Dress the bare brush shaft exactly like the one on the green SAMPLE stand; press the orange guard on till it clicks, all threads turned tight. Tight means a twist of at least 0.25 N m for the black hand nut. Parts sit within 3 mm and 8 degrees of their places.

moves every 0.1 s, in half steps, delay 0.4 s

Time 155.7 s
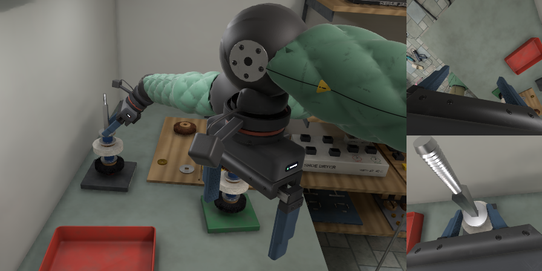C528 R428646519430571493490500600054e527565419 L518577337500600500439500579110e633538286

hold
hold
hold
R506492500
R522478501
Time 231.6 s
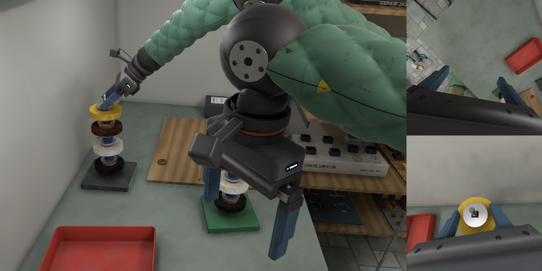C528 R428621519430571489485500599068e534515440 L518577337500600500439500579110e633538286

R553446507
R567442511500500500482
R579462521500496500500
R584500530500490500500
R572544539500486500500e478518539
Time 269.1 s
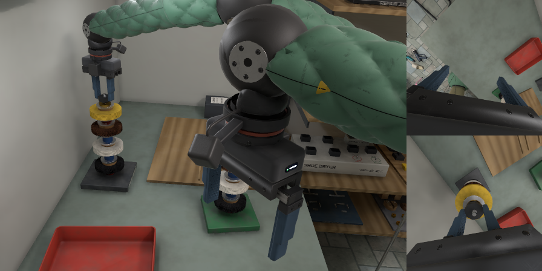C528 R430617519502600499593498464038e528524447 L518577337500600500439500579110e634539286

R502496499500610500500
R504496499500612500500e484554484
R504496499500612500500
R504496501500612500500e485554486
R504496501500614500500e485552488
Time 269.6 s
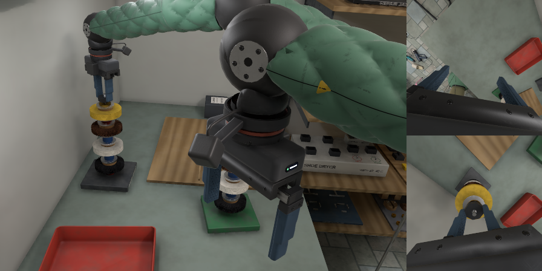C528 R430617519501600498564498423038e527528444 L518577337500600500439500579110e634538285

R504496501500612500500
R504496499500614500500e486552490
R504496499500610500500
R504496499500612500500e486548496
R502496499500612500500
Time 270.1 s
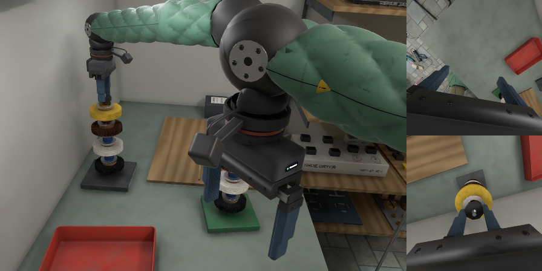C528 R430617519499600498470498405038e526536438 L518577337500600500439500579110e634539285

R502496499500612500500e489544499
R502496499500614500500
R502496499500614500500e490542501
R502496499500614500500
R502496499500612500500e487544506
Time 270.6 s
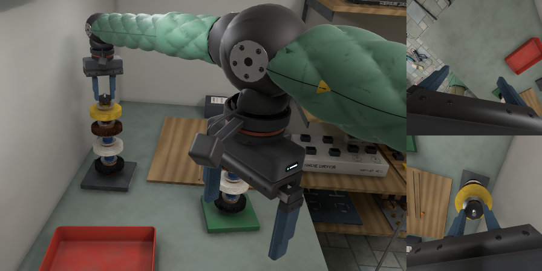C528 R430617519498600500407498463038e525542435 L518577337500600500439500579110e634539285

R502496499500614500500e488540508
R502496499500614500500
R502496499500612500500e491534510
R502496499500614500500
R502496499500612500500e488532515
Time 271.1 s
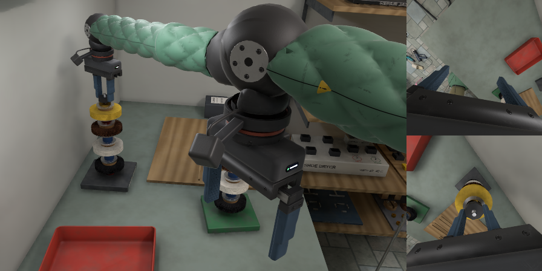C528 R430617519499600502426498567038e524550432 L518577337500600500439500579110e633539286

R502496499500610500500
R502496499500606500500e493528511
R503496501500568500500
hold
hold
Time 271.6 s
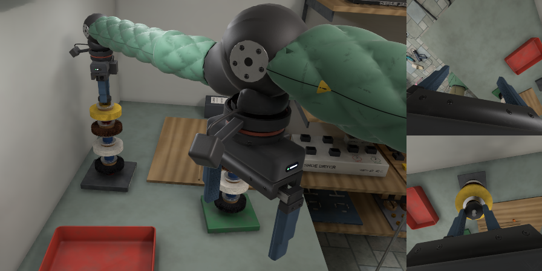C528 R430617519501600502517498599038e523556432 L518577337500600500439500579110e633538286

hold
R503496501500500500512
hold
hold
R502496499
R504494499500492500500
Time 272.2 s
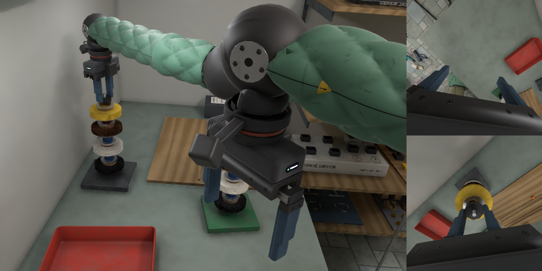C528 R430617519502600501545498589038e523557432 L518577337500600500439500579110e633538286

R504494499500456500500
R504494499501416502500e496502508
R504496499501394502500
R504494499500388500500e496494512
R503496501500388500500
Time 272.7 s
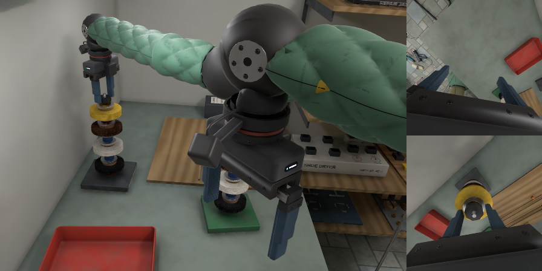C528 R430617519502600501541498591050e523557432 L518577337500600500439500579110e634538285

R503494501500390500500e496492514
R504496501500390500500
R504494499500392500500e496492514
R504496499500390500500
R502494499500390500500e496492518
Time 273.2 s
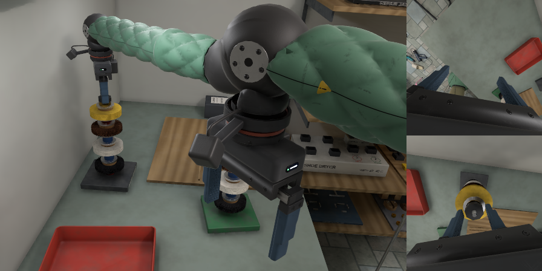C528 R430617519500600502451498587050e524552432 L518577337500600500439500579110e634539286

R504496499500392500500
R504494499498388501500e496488520
R504494499500388500500
R503494501500388500500e497488522
R504496499500388500500
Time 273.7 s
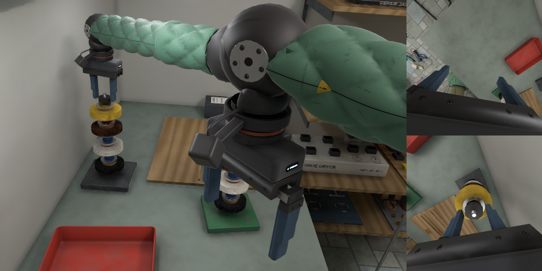C528 R430617519499600501400498509050e524546434 L518577337500600500439500579110e634539286

R504494501500390500500e496488525
R504496499500392500500
R504494499500390500500e495490527
R504496499500390500500
R504494501501388502500e495490527
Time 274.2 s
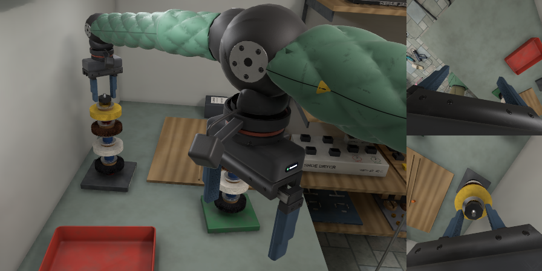C528 R430617519498600499431498427050e525540436 L518577337500600500439500579110e634539285

R504496501500390500500
R504494501500390500500e496488531
R504496501500390500500
R504494499500390500500e496490531
R504494499500392500500
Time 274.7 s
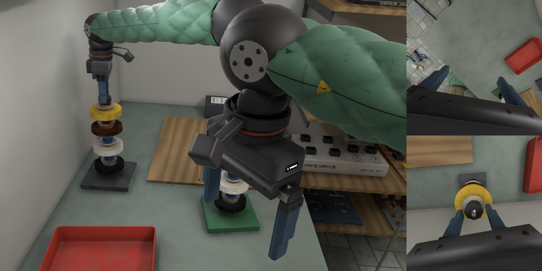C528 R430617519500600498531498405050e526531442 L518577337500600500439500579110e634539285

R504492499501388502500e497490528
R504496501500388500500e497490533
R504494501500396500500
R503496501500432500500
hold
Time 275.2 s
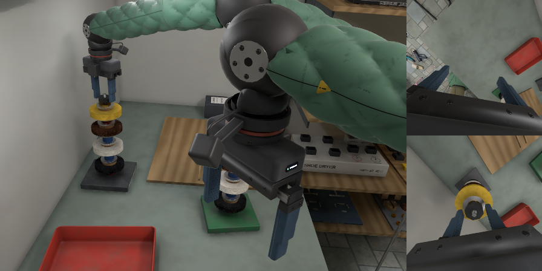C528 R430617519502600499596498472050e528523448 L518577337500600500439500579110e634539285

hold
R504494499500500500460
R504494499500500500460
R504494501501500502460
R504496499501500502490
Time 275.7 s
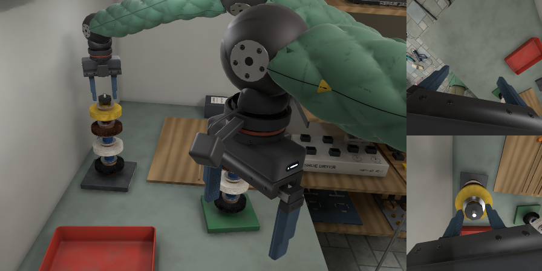C528 R430617519502600500595498531050e529519451 L518577337500600500439500579110e634539285

R504496499500508500490
R504496499498544501490e486536496
R504496499498584501500
R504496499500606500500e481554481
R504496499500610500500
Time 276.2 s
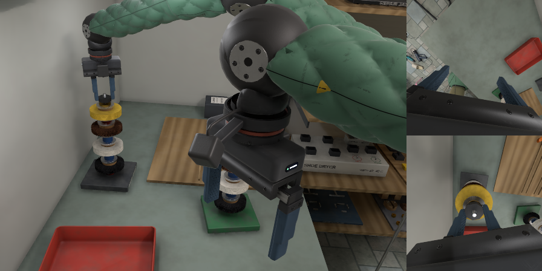C528 R430617519502600500595498531038e529519451 L518577337500600500439500579110e634538285

R504496499500612500500e481556483
R504496499500610500500
R504496499500608500500e484554484
R502496499500610500500
R502496499500612500500e485552488
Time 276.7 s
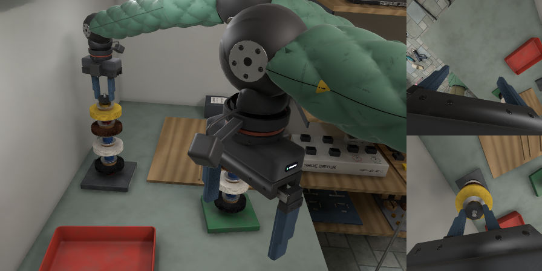C528 R430617519501600498589498455038e527526445 L518577337500600500439500579110e634539285

R502496499500612500500
R502496499500612500500e487550492
R502496499500610500500
R502496499500610500500e487548494
R502496499500610500500
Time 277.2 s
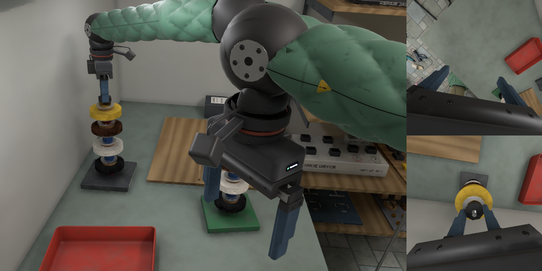C528 R430617519499600498512498401038e526534439 L518577337500600500439500579110e634538285

R502496499500610500500e489544498
R502496499500610500500
R502496499500610500500e488542502
R503496501500610500500
R503496501500608500500e489542504
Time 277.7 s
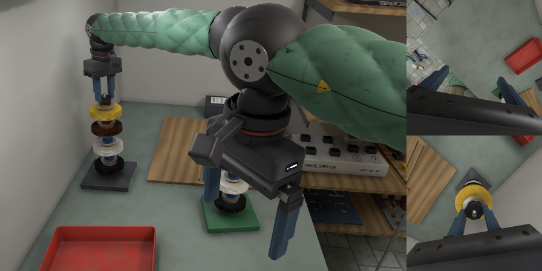C528 R430617519498600499431498428038e525541436 L518577337500600500439500579110e634538285

R503496501500610500500
R502496499500612500500e488538508
R503496501500612500500
R503496501500610500500e491534510
R503496501500608500500
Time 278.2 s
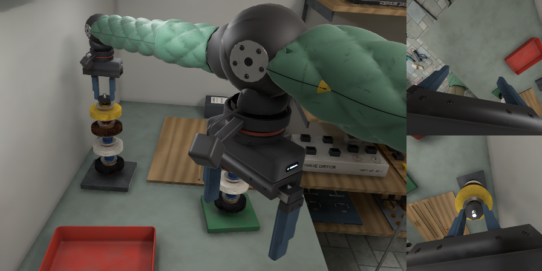C528 R430617519498600501401498517038e524547433 L518577337500600500439500579110e634539285

R504496501500610500500e489532512
R504496501500612500500
R504496501500610500500e491532511
R504496501500602500500
R504496501500566500500
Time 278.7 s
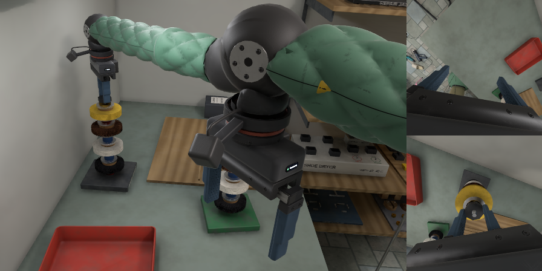C528 R430617519500600502469498595038e523554432 L518577337500600500439500579110e634539286

R504496501500528500500e494514513
hold
hold
hold
hold
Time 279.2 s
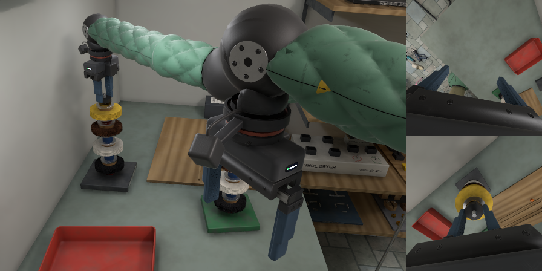C528 R430617519501600501544498590038e523558432 L518577337500600500439500579110e634538285

R504496499500500500512
hold
hold
hold
R503496501500476500500
R503496501500434500500e496504512
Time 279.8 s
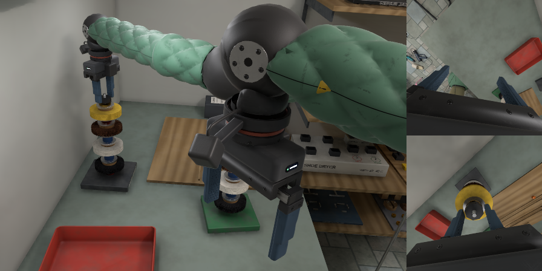C528 R430617519501600501546498589050e523557432 L518577337500600500439500579110e634538285

R504494501500402500500
R504492499500390500500e497498510
R504494499500392500500e497500510
R502496499500390500500
R503496501500390500500e498496511
R503496501501388502500
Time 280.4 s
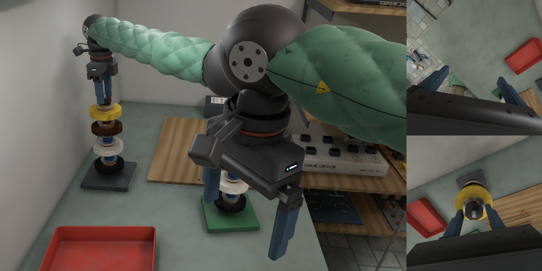C528 R430617519501600502499498600050e523555432 L518577337500600500439500579110e634539285

R503494501499388503500e498490513
R504496499500390500500
R504494499500390500500e496490518
R503496497500392500500
R504494499500390500500e496488520
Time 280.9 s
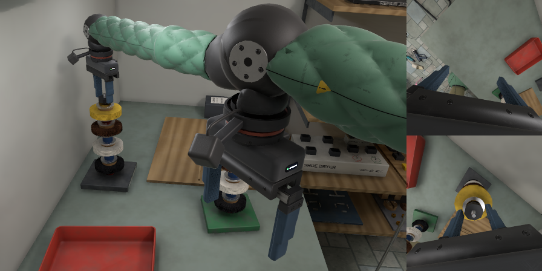C528 R430617519499600502416498554050e524550433 L518577337500600500439500579110e634538286

R504494501500388500500
R504494499500388500500e495490523
R504496499500390500500
R504496499500388500500e496488525
R504496501500390500500
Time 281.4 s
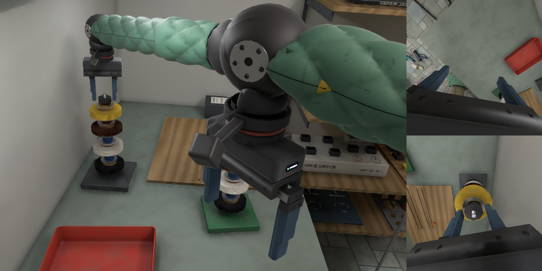C528 R430617519498600500408498461050e525543435 L518577337500600500439500579110e634539286

R503492501501388502500e496490525
R504496501501390502500e495494523
R504494499500390500500
R504494499500392500500e495494527
R504496499500392500500
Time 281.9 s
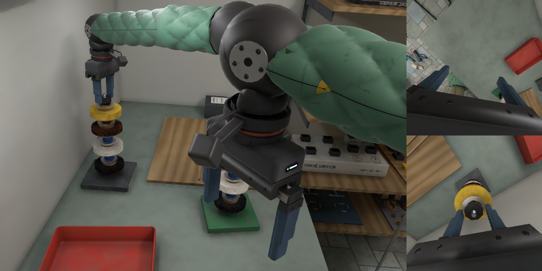C528 R430617519499600498482498402050e526536439 L518577337500600500439500579110e634539285

R504494501500390500500e496490531
R504496501500388500500
R504492501501388502500e496488531
R504496499501390502500e496490531
R504494499500390500500
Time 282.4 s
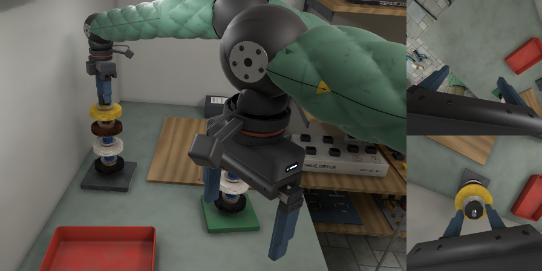C528 R430617519501600498571498430050e527528444 L518577337500600500439500579110e634539285

R504494501500414500500e495500527
R504494501500456500500
R504496499
hold
R502496499501500502460
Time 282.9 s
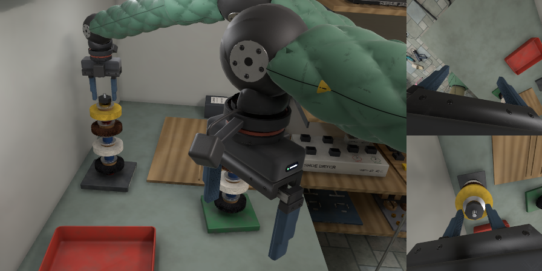C528 R430617519502600499598498520050e529520450 L518577337500600500439500579110e634539285

R504494499501500502460
R504494501500500500460
R504494501500500500460
R504496501500500500490
R504496501500500500490
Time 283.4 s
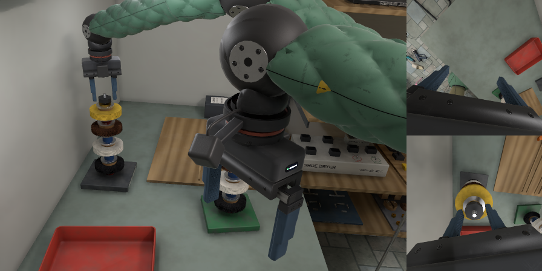C528 R430617519502600500595498531050e529519451 L518577337500600500439500579110e634539285

R504496501500524500490
R504496501500566500500e482546489
R504496499500598500500
R504496499500610500500e480558479
R504496499500610500500
R504496501500612500500e482554485
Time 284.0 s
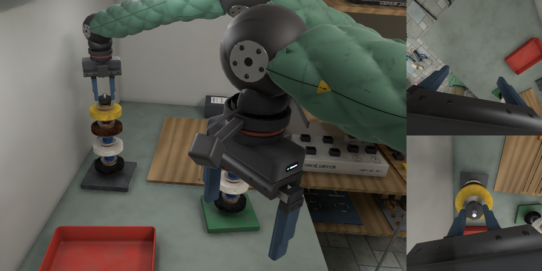C528 R430617519502600499598498520038e529521449 L518577337500600500439500579110e634539285

R504496501500610500500
R504496501499612498500e483558487
R504496499499612498500e483556489
R504496499499612498500
R504496499499612498500e485552493
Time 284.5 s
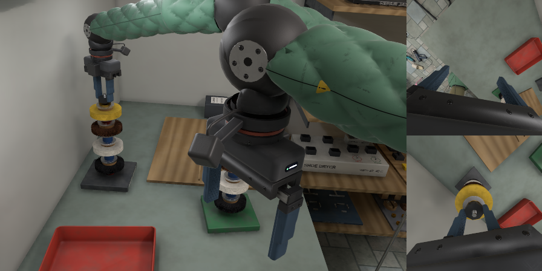C528 R430617519501600498579498439038e527528444 L518577337500600500439500579110e634539285

R504496499499610498500
R504496499499610498500e488548496
R502496499499610498500
R502496499500610500500e489546498
R502496499500612500500
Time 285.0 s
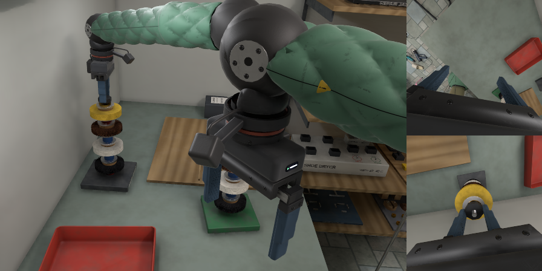C528 R430617519499600498492498400038e526536438 L518577337500600500439500579110e634538285

R502496499500612500500e491542499
R502496499500610500500
R502496499500610500500e489542504
R502496499500610500500
R502496499500608500500e491536505
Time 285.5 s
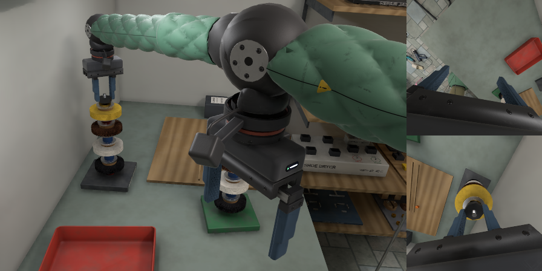C528 R430617519498600500408498460038e524545434 L518577337500600500439500579110e634539285

R502496499500610500500
R502496499500610500500e492536507
R502496499500612500500
R502496499500610500500e492532509
R502496499500610500500
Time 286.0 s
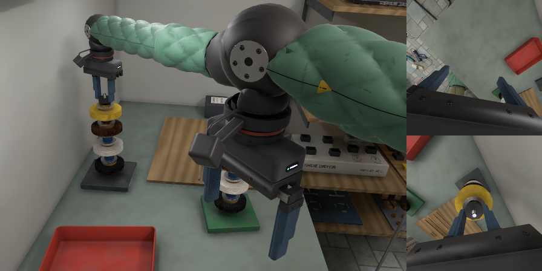C528 R430617519499600501416498554038e524551432 L518577337500600500439500579110e634539285

R502496499500612500500e491532511
R503496501500610500500
R503496501500586500500e494520513
R503496501500546500500
hold
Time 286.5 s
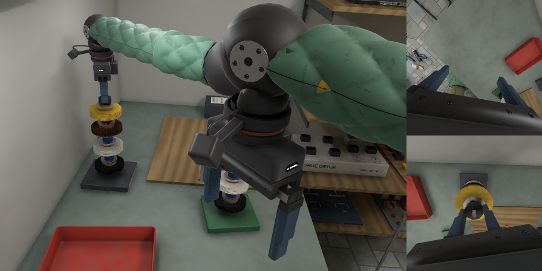C528 R430617519501600502488498599038e523555432 L518577337500600500439500579110e633539286

hold
R502496499500500500500
hold
hold
R504496501
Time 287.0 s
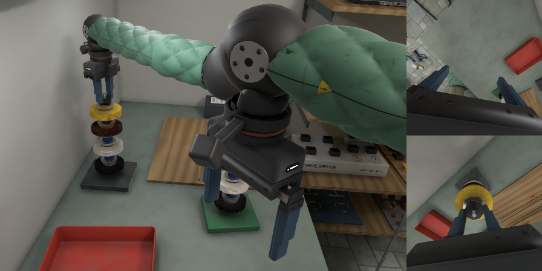C528 R430617519501600501546498589038e523557432 L518577337500600500439500579110e634538286

hold
hold
hold
R504496499500500500512
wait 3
R504494501500482500500
R503496501500442500500
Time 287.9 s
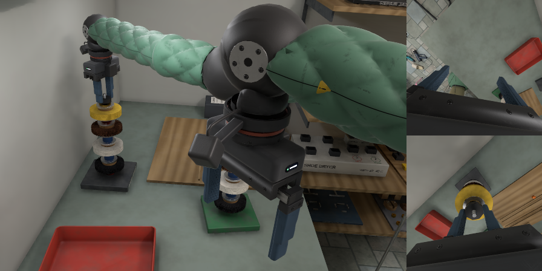C528 R430618519501600501546498589050e523557432 L518577337500600500439500579110e634538286

R503496501500408500500e496502512
R503496501500392500500
R504494501500392500500e497498510
R504496501500388500500
R502494499500388500500e498492511
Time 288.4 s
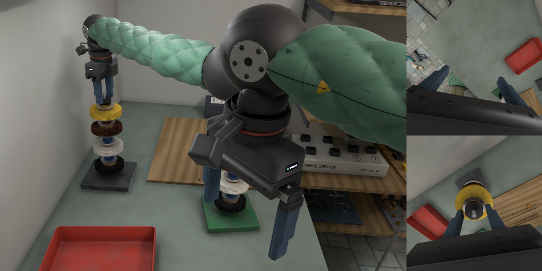C528 R430618519501600502522498598050e523557432 L518577337500600500439500579110e634538285

R502496499500390500500
R502494499499390503500e498490513
R504496501498392501500
R504494499500390500500e497492516
R504494499500388500500
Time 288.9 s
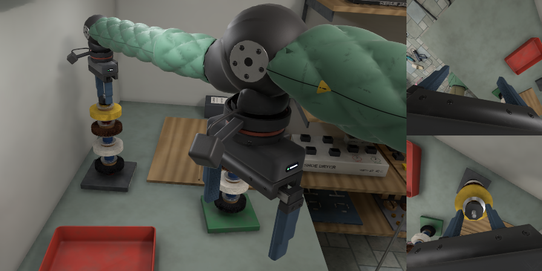C528 R430618519500600502431498572050e523553432 L518577337500600500439500579110e634538285

R504494499500390500500e496490518
R504494501501388502500
R502494499501390502500e496488520
R504498499500390500500
R502494499500392500500e494492525
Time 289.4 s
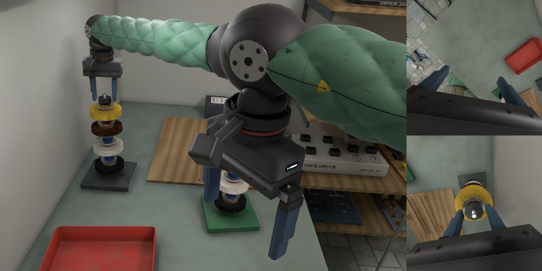C528 R430618519499600500404499473050e524545434 L518577337500600500439500579110e634539286

R504496501500390500500
R504494501500388500500e496492525
R506496498500392500500e496492525
R504494499500390500500
R504494499501388502500e496488527
